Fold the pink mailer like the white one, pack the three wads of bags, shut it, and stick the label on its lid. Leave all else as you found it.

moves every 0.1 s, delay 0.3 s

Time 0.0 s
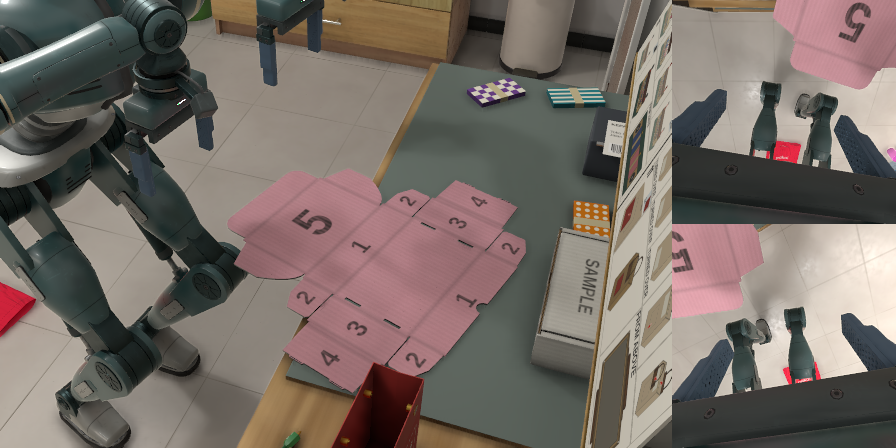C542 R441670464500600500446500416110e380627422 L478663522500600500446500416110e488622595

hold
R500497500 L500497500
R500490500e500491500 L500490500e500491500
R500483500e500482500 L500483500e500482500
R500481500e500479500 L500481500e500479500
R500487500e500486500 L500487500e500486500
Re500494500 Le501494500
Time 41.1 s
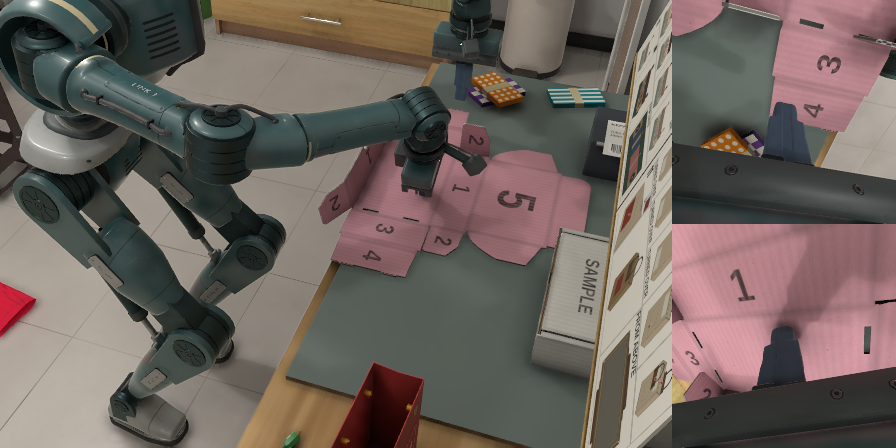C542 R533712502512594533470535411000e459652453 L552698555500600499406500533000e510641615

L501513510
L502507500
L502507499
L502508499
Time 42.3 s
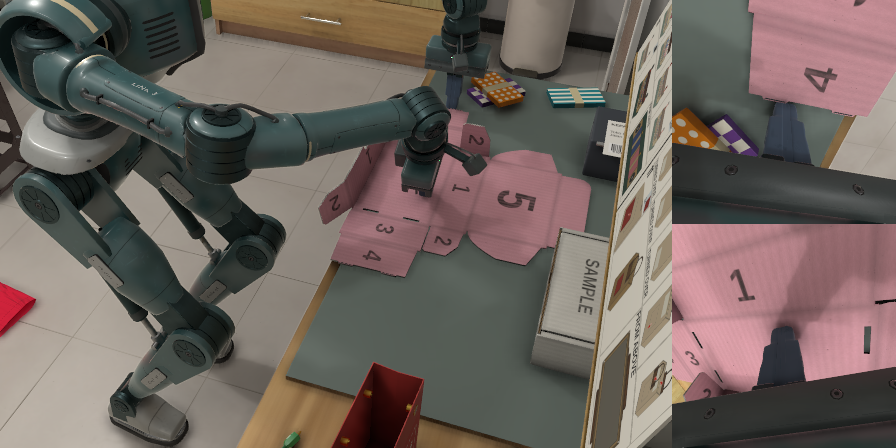C542 R533712502512594533470535411000e459651453 L551712568500600500406500533000e507648628

R500516500 L499501492
L499500491
L499499491
L499496491
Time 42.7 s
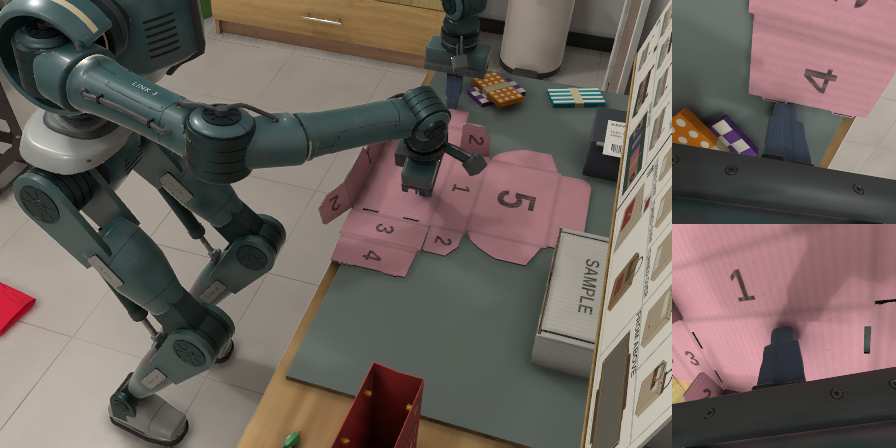C542 R533712502512594533470535411000e459651453 L551712568501600501406500533000e507648627

L498494490
L498492489
L498491487
L497489485
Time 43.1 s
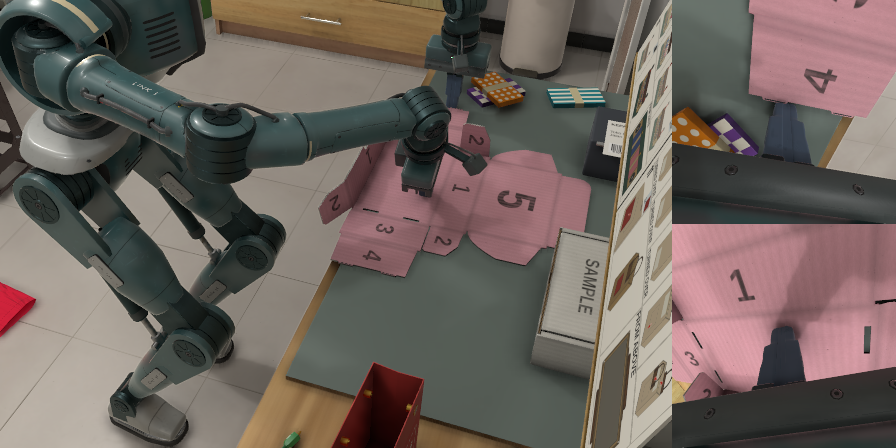C542 R533712502512594532470535411000e459651453 L551711568500600502405500533000e507647627

L496488483
L494488477
L492489471
L491493469
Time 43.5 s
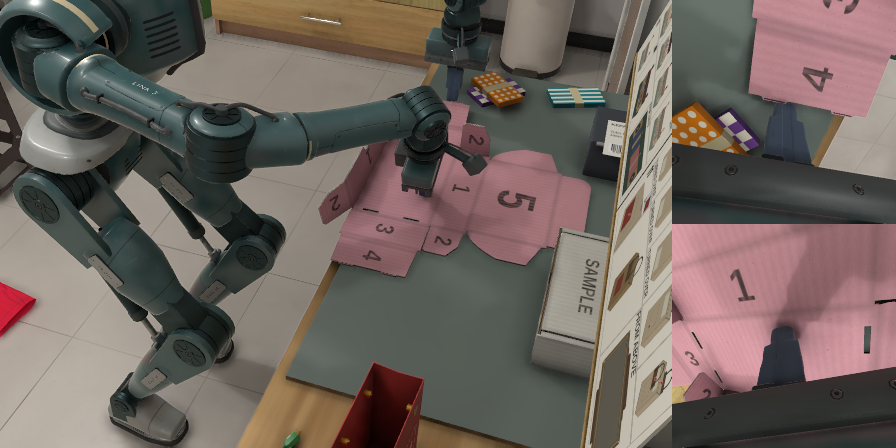C542 R533712502512594532470534411000e459651453 L550706567501600502405500532000e507646627

L493496474e503495485
L494500477
L494506478
L494512479
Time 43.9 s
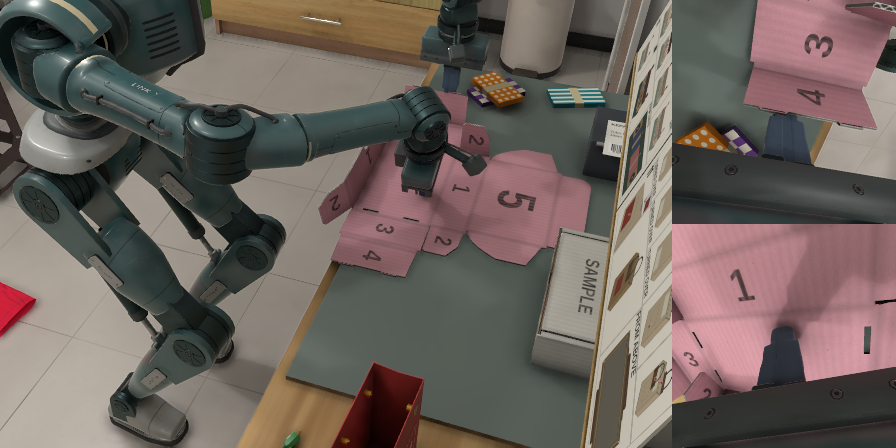C542 R533712502512594533470535411000e459651453 L547701557500600500406500534000e509644622

L495514480
L497515486
L498514491
L500512495
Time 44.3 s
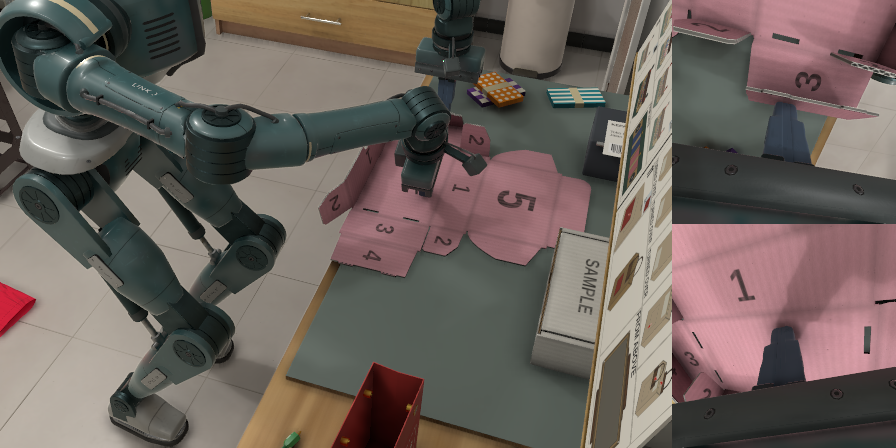C542 R533712502512594533470535411000e459652453 L544703549500600500406500533000e510644616

L501508498
L505497508
L509488520
L511494526
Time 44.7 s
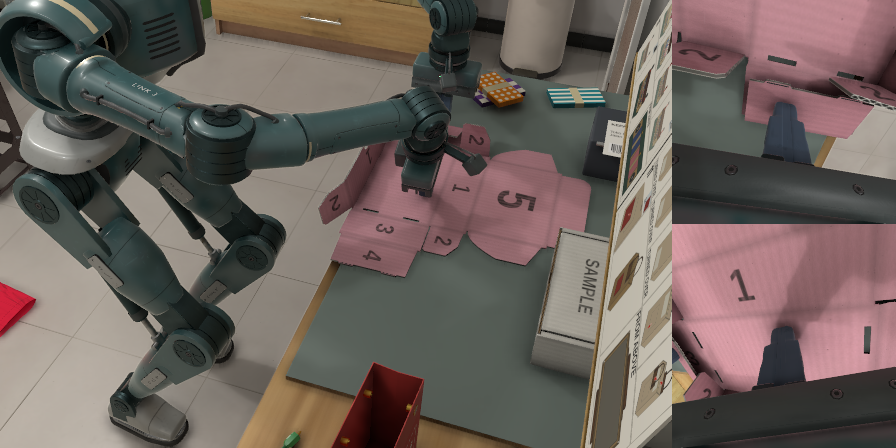C542 R533712502512594533470535411000e459652453 L543708545500600500406500533000e510646612

L510506524e497499517
L507516515
L504518506
L500515498
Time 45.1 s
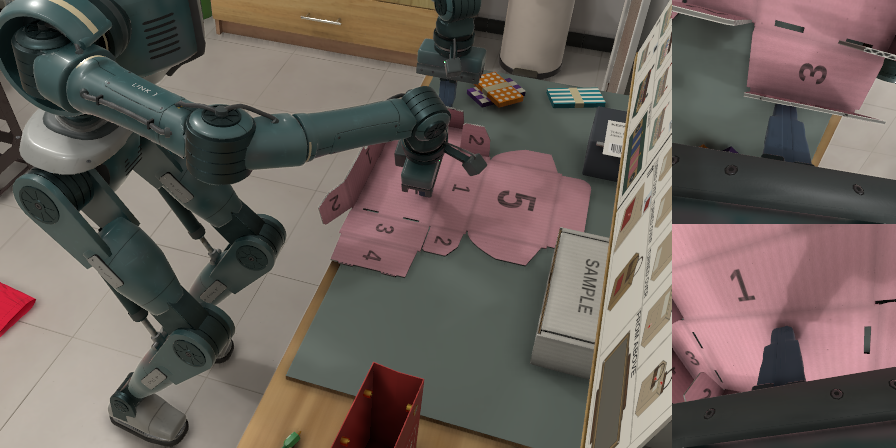C542 R533712502512594533470535411000e459652453 L546705553500600499406500533000e509645618

L499510493
L499505491
L499503492
L499500494
